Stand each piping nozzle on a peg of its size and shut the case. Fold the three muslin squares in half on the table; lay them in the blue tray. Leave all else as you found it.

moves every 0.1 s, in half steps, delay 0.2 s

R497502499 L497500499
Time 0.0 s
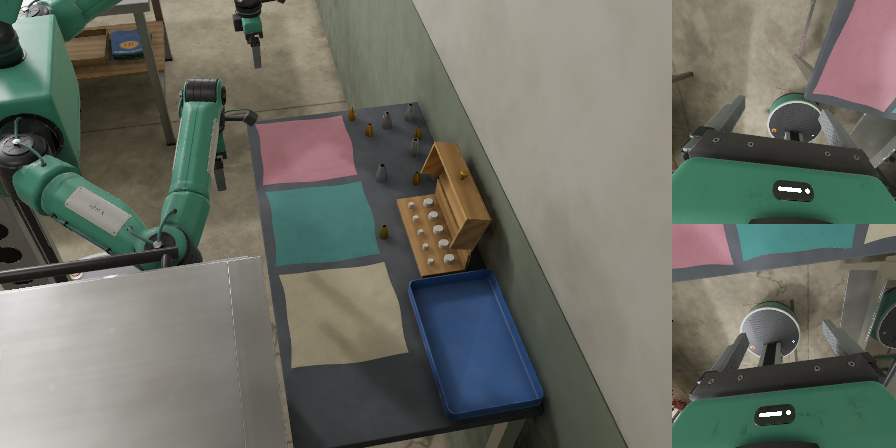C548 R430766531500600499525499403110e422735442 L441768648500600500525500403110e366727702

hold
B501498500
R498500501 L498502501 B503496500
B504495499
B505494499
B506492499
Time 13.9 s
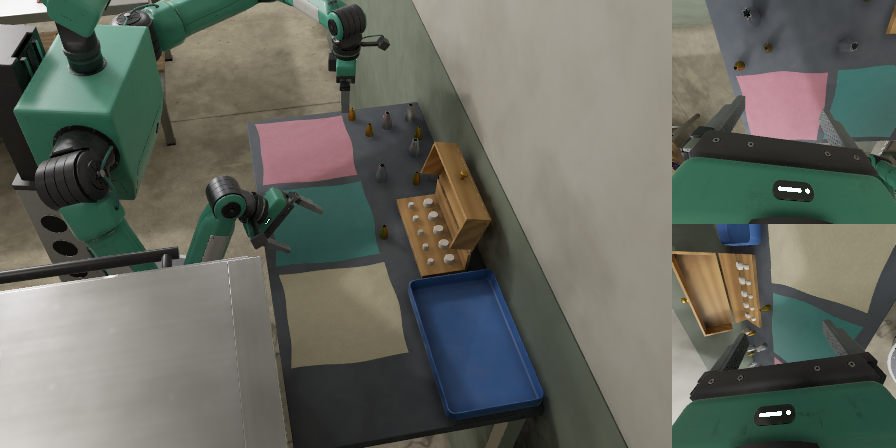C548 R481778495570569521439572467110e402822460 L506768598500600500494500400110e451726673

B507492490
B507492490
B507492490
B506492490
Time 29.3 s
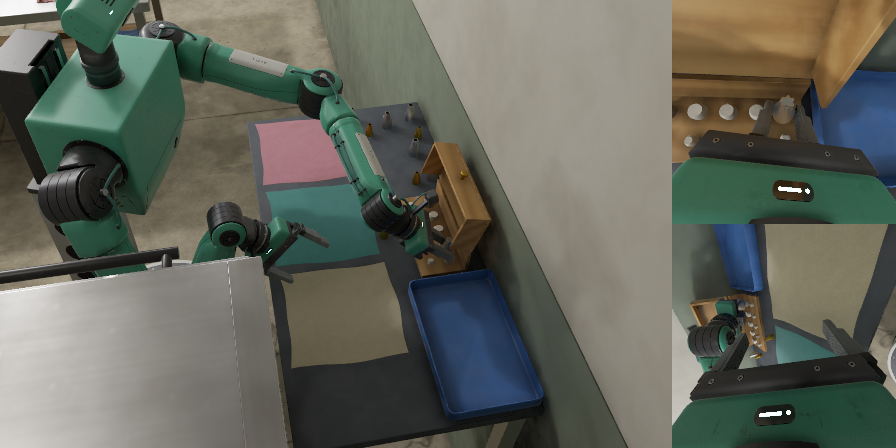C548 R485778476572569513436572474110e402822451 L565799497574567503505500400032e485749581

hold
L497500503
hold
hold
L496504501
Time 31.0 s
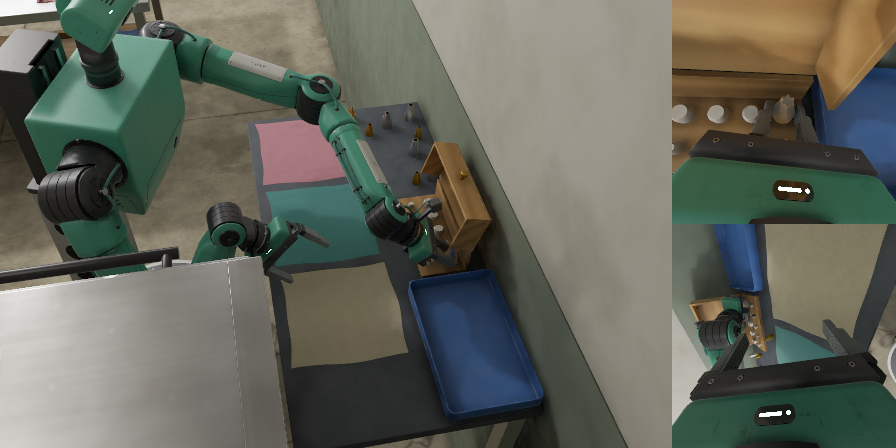C548 R485778476572568513436572474110e402822451 L566804497574567503504500400031e484750579

hold
hold
L497502505
hold
L497500505
hold
hold
L497500505500500500510
L497500505500500500507
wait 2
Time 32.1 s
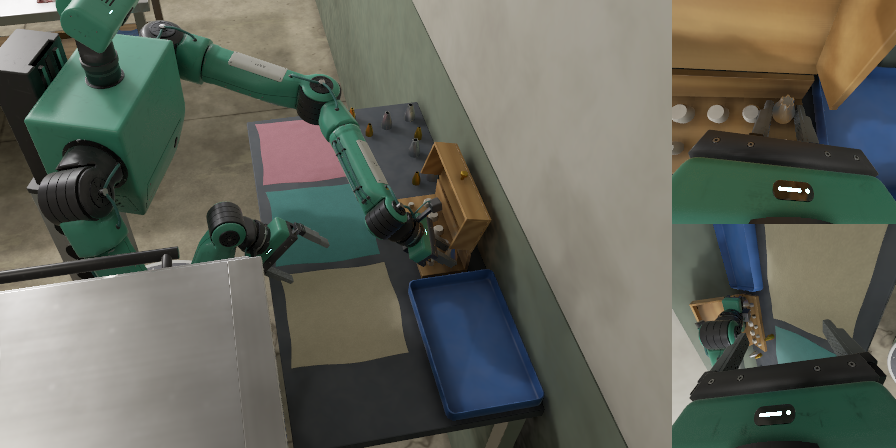C548 R485778476572568513436572474110e402822451 L566805497574567503504500400040e484751580

hold
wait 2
L492494502
L488488502
L482478502
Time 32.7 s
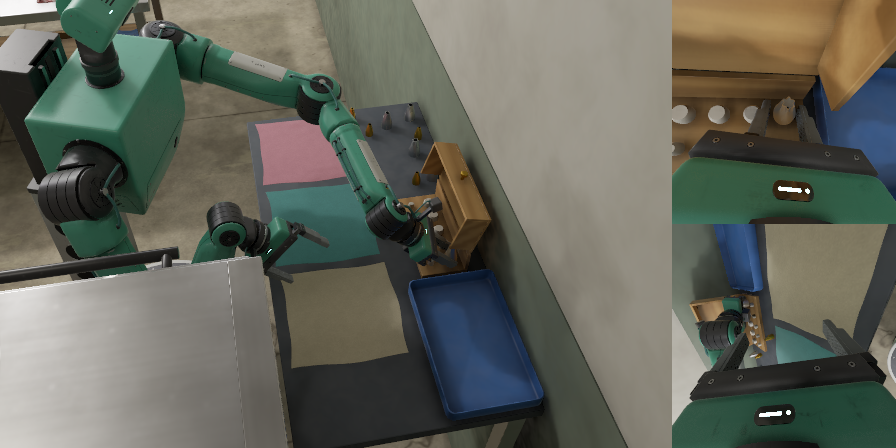C548 R485778476572568513436572474110e402822451 L566804497574567503504500400039e484750580

L473468502
L463456503
L452454507
L438468522e507490527
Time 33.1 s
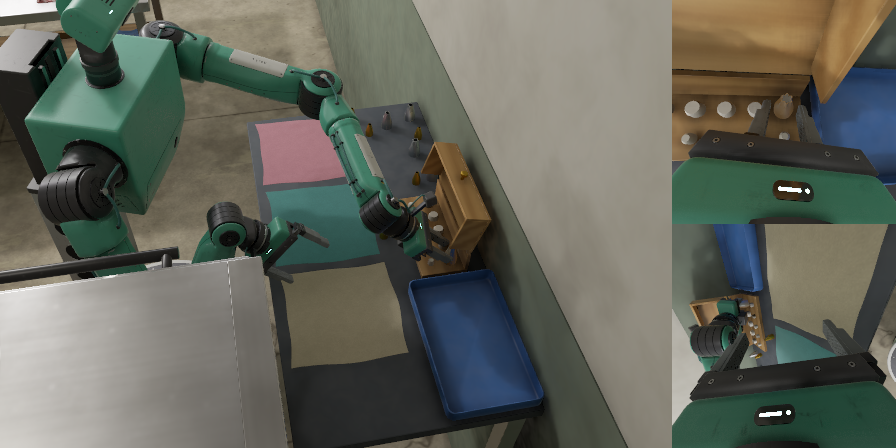C548 R485778476572568513436572474110e402822451 L561797497574567503504500400039e485747583

L426486538e508496544
L421500548e506506551
L420506551e503514549
L420510551e501516548
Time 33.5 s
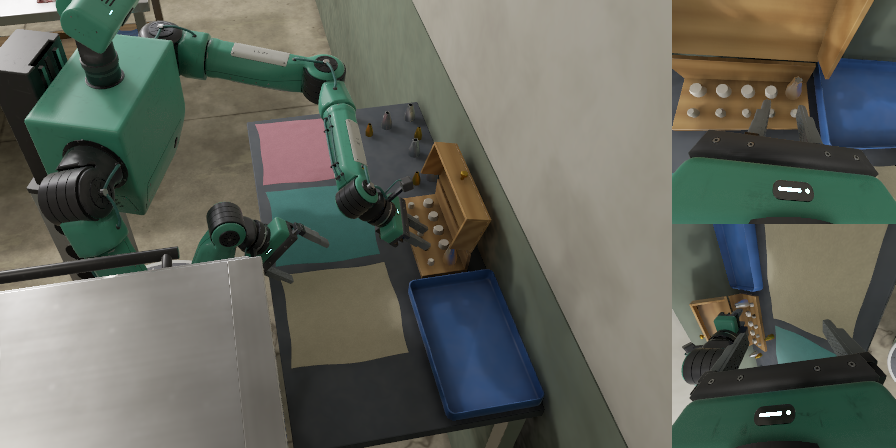C548 R485778476572568513436572474110e402822451 L543792505574567503504500400039e487745595

L422514550e500516544
L427520549e498518539
L441528544
L471540528
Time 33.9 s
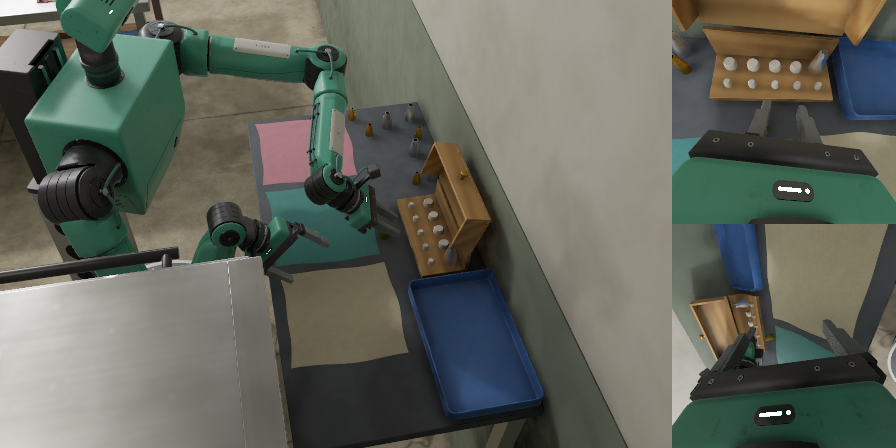C548 R485778476572568513436572474110e402822451 L529794515575567503504500400039e488746606

L500552513
L513548506
L512536505
L505524503e498512494
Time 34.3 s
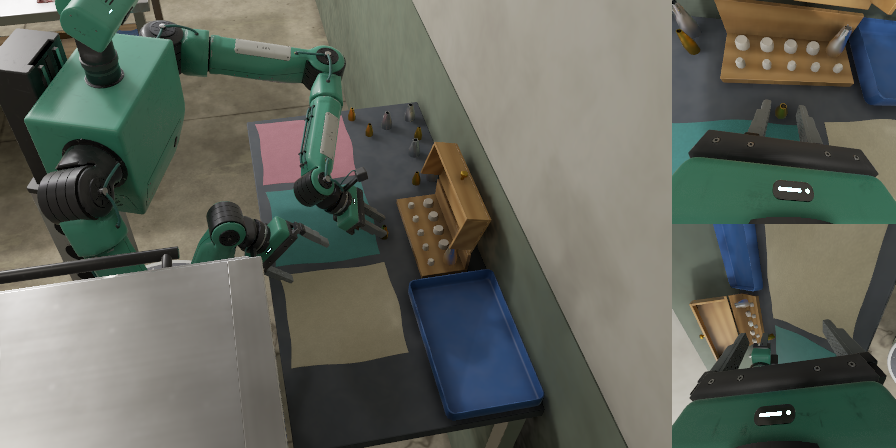C548 R485778476572569513436572474110e402822451 L527803518574567503504500400039e487752609

L503514501
L500506500
L498504501
hold
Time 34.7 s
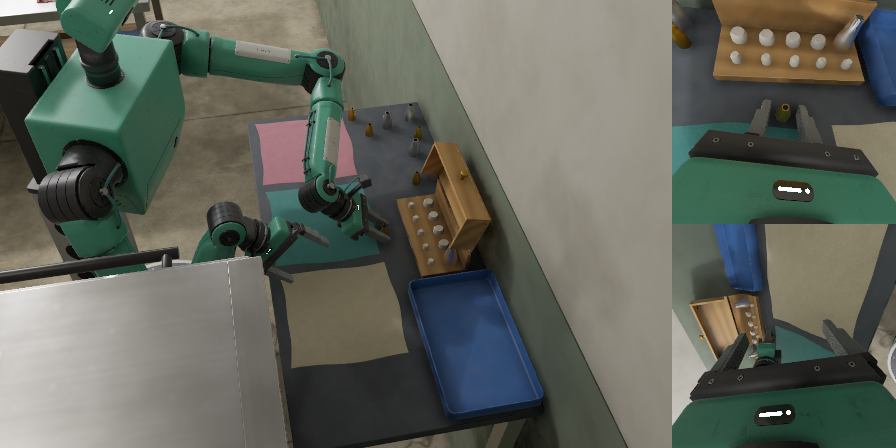C548 R485778476572569513436572474110e402822451 L529807519574567503504500400039e486753609

hold
L497500503500500500496
L497502503
L498502501500500500496
L498502501
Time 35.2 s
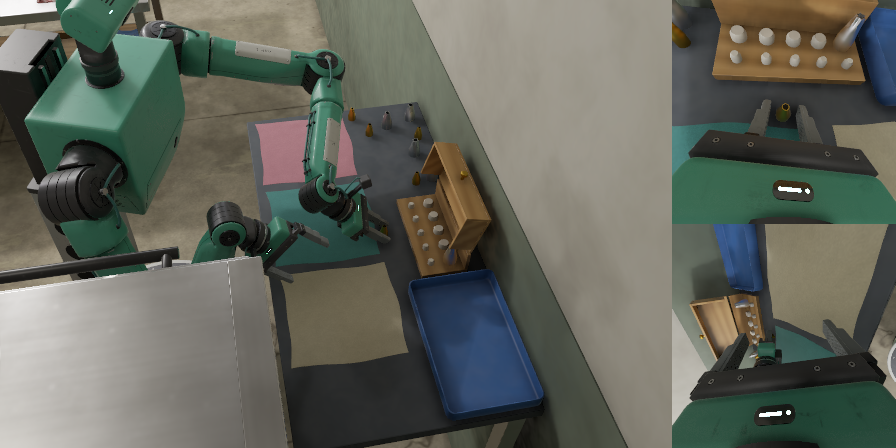C548 R485778476572568513436572474110e402822451 L529807519574567503504500400035e486753609

L496500501500500500496
hold
L498500501500500500496
hold
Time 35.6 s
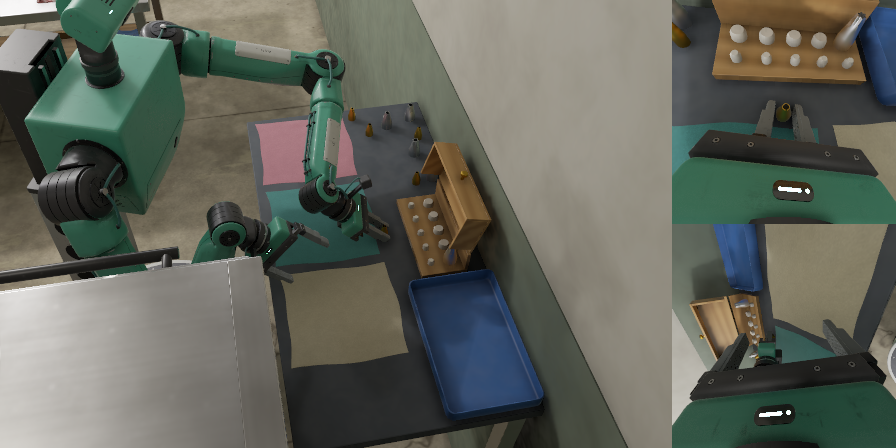C548 R485778476572569513436572474110e402822451 L529807519574567503504500400027e486753609

L498502501500500500496
hold
L496502501500500500496
hold
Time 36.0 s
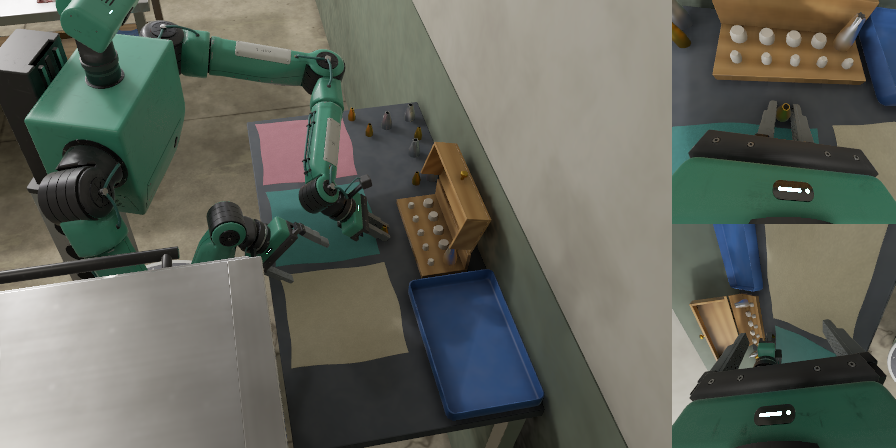C548 R485778476572568513436572474110e402822451 L529807519574567503504500400022e486753609

hold
L498496501500502500505
L498486501
L498470501
L499460498
L514460485e504482480
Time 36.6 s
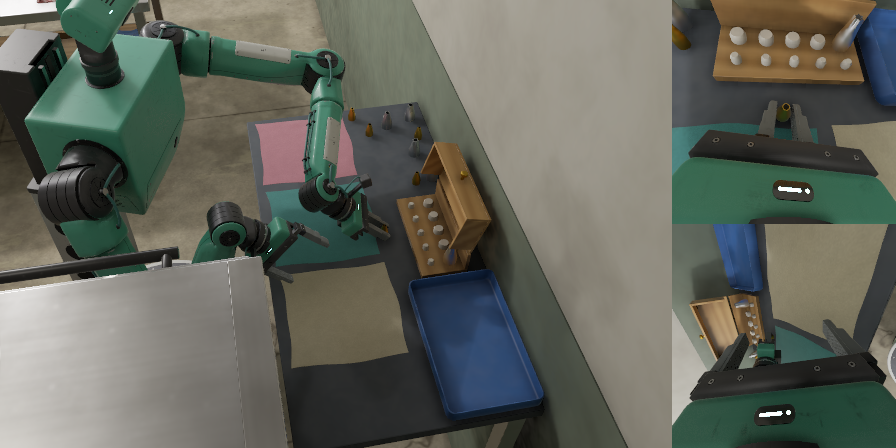C548 R485778476572569513436572474110e402822451 L529805519574567503504500400021e487752610

L531464467e504482461
L547476449e502490441
L556490438e498502427
L557496435499500498500e494504422
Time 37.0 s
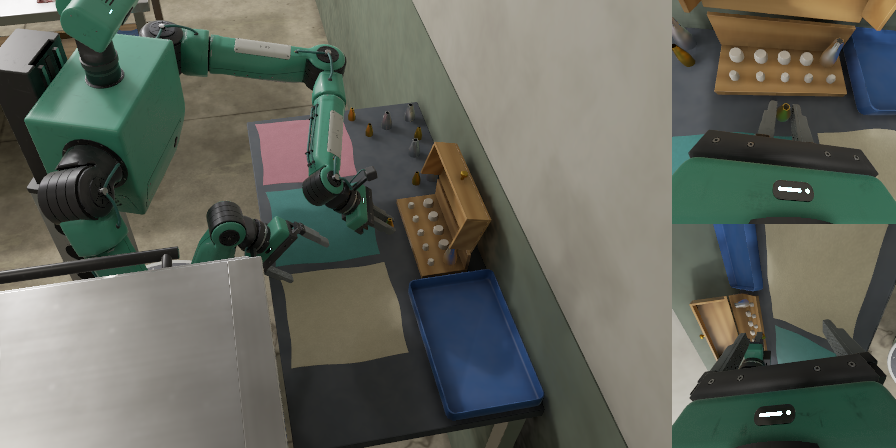C548 R485778476572568513436572474110e402822451 L534797513574567503504500400021e487747603

L554496441e491508419
L547496449e489508426
L540500460e487510435
L533510477e489514451
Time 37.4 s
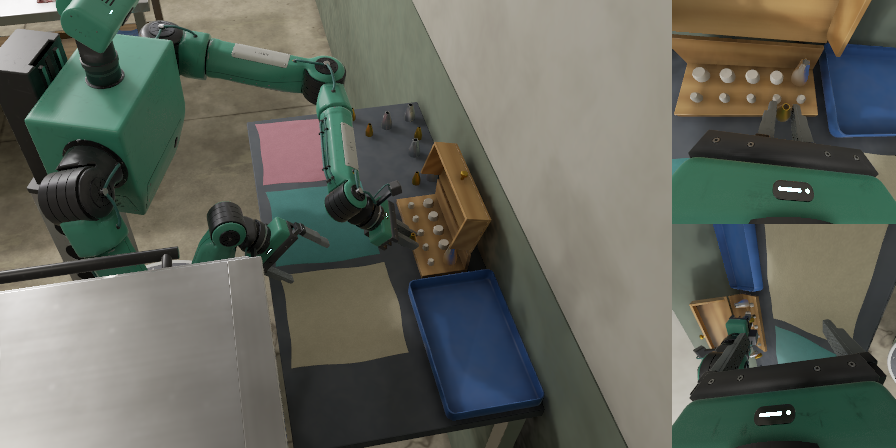C548 R485778476572569513436572474110e402822451 L548796498574567504504500400021e486747588

L525518492
L515516501
L508510504
L501506502
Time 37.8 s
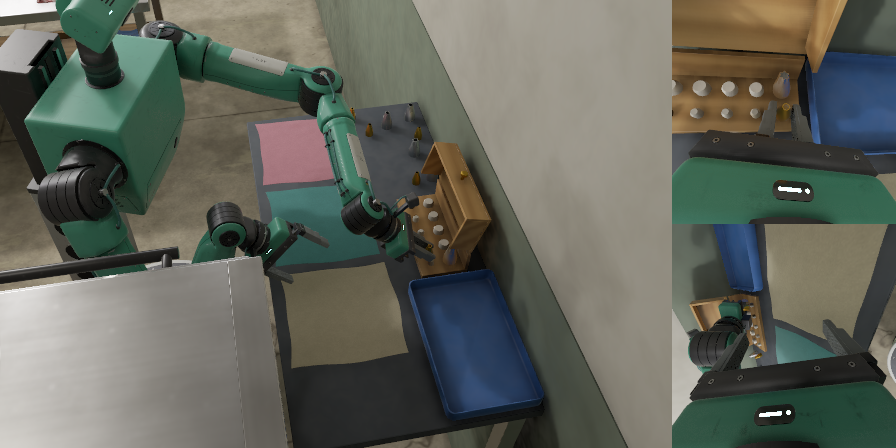C548 R485778476572569513436572474110e402822451 L554799495574567503504500400021e485748583

hold
hold
hold
L497502503
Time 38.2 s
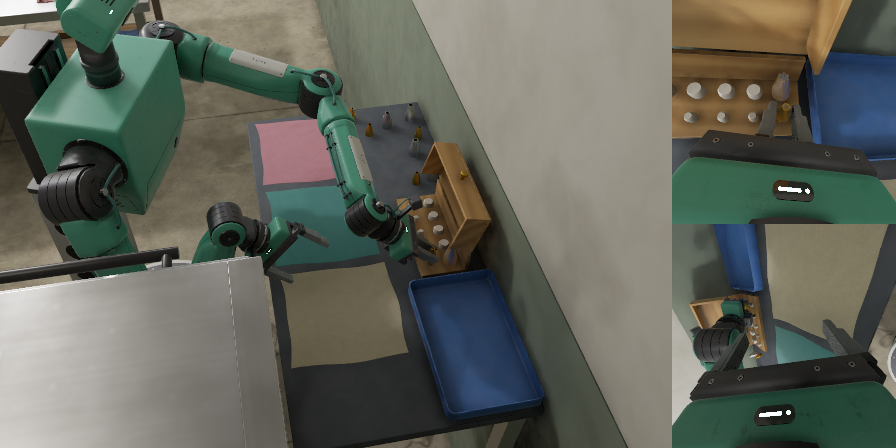C548 R485778476572568513436572474110e402822451 L555800495574567503504500400021e485749582

L496506501
L496510501
L496510501
L496510501
L496510501
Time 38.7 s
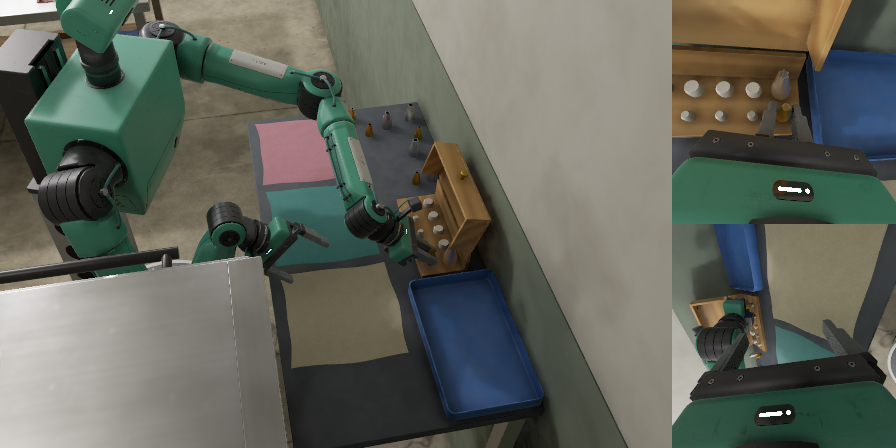C548 R485778476572568513436572474110e402822451 L555801494574567503504500400021e485750582

L497510503
L496512501
L496510501
L496506501
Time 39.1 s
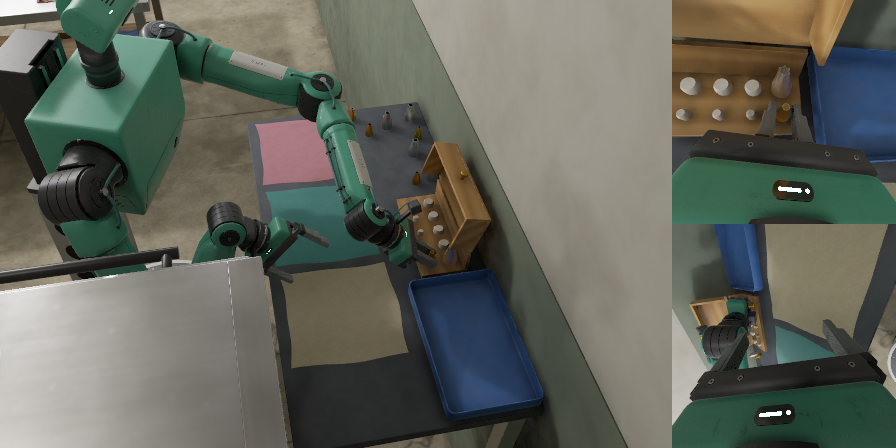C548 R485778476572569513436572474110e402822451 L555804494574567503504500400021e484751582

L494504502
hold
L497500503500500500500
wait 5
L496500501500500500510
L494500502500500500509
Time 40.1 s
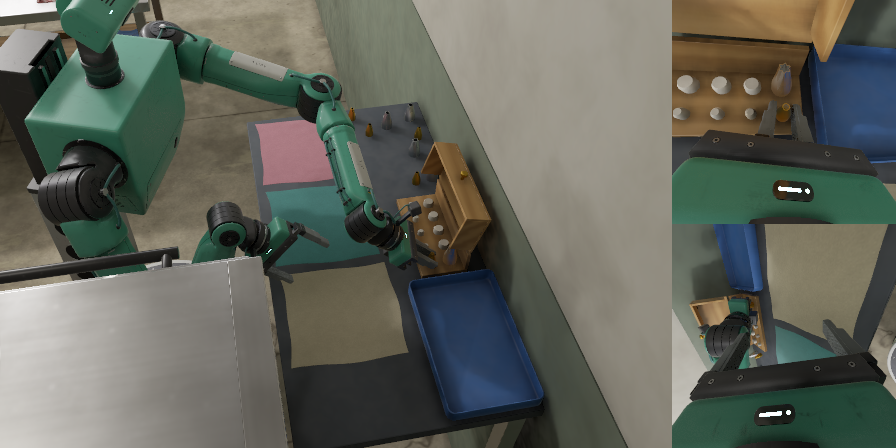C548 R485778476572568513436572474110e402822451 L555804495575567503504500400021e484751582

hold
hold
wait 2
L494494502
L488486502
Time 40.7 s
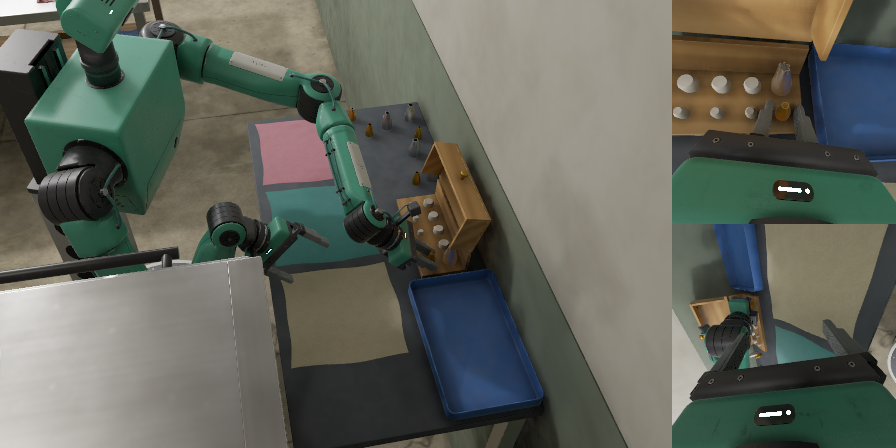C548 R485778476572568513436572474110e402822451 L554804494575567503504500400030e484751582

L480472502
L472460505
L461452515
L457452531500500500504
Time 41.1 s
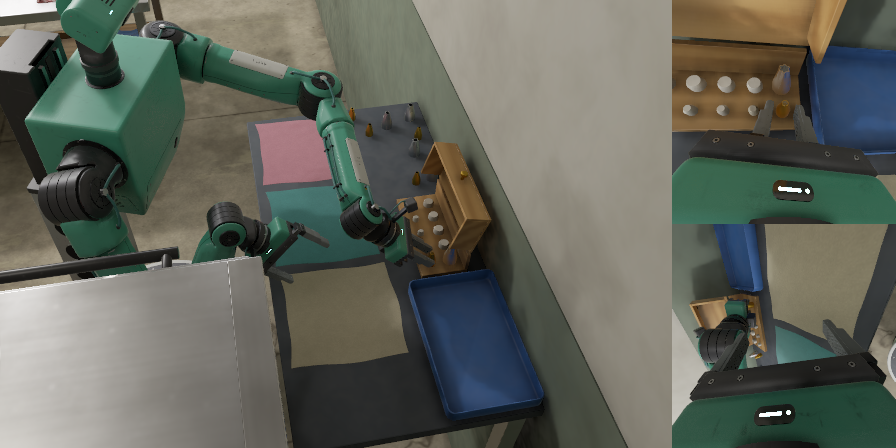C548 R485778476572568513436572474110e402822451 L551798495575566503504500400030e485749584

L465468562e510488558
L474486590499500503500e511494579
L478498602e505504593
L479502603501500502505e500506590
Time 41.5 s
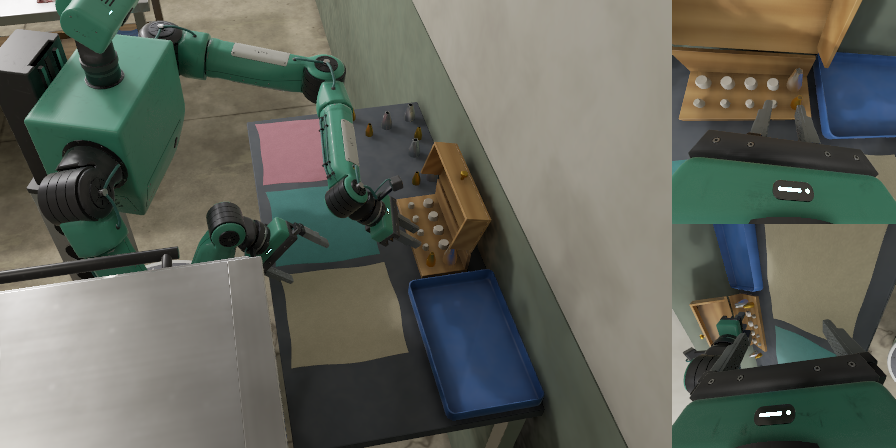C548 R484778476572568513436572474110e402822451 L543791507575567502503500400034e488745598

L478502602e495506588
L478502602500498500503e490504592
L478502602e484506589
L478502602501500502503e479506586
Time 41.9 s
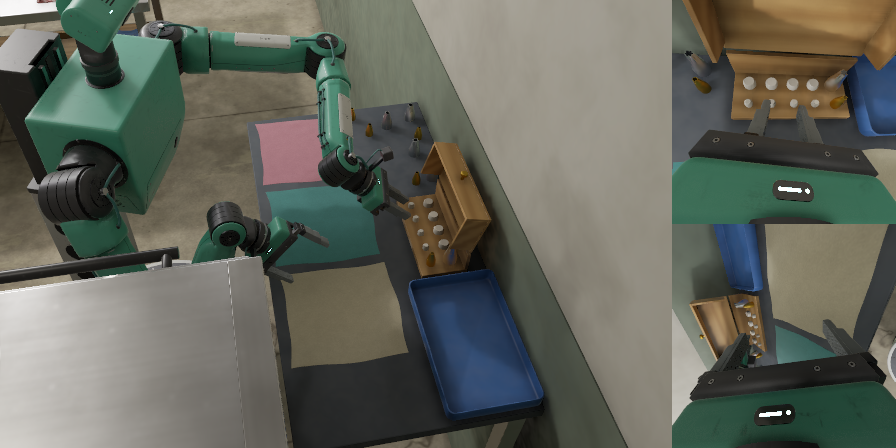C548 R485778476572568513436572474110e402822451 L539790532575567502504500400042e487744620

L478502602e474500590
L478500602500500500503e469500588
L480500601500498500500e466500582
L482502600e461496582
